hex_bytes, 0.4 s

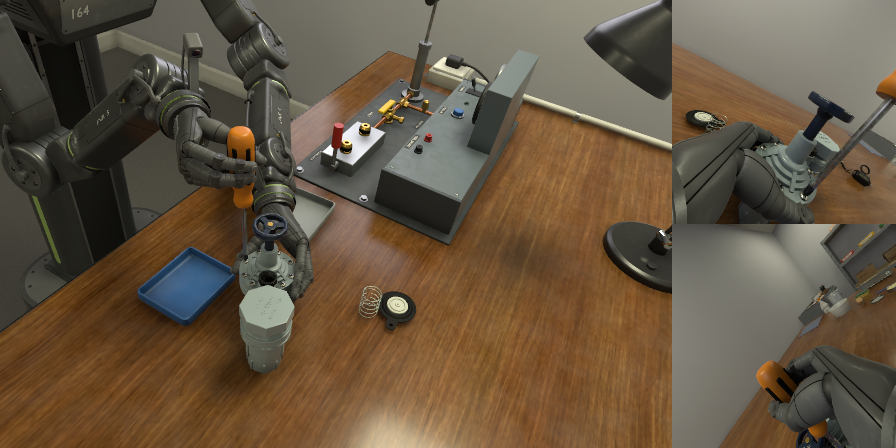R -53 325 446, 94 9 -33, -33 -2 -94, 10, tips 14 29 103, 20 52 104, 5 53 104, -9 36 47, -19 35 42. L -33 496 430, -39 31 -87, -91 1 41, 71, tips 12 1 104, 16 -86 105, 3 -79 106, -10 -78 103, -23 -77 90. Camera 566, 8 67 74, 99 -12 0

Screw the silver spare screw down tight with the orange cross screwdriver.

84E7F87F9800800800FFF8007208678168768328048748468008008008008008008007FF7FF8008008004CD8008008008107FA800800800800800800800800800800
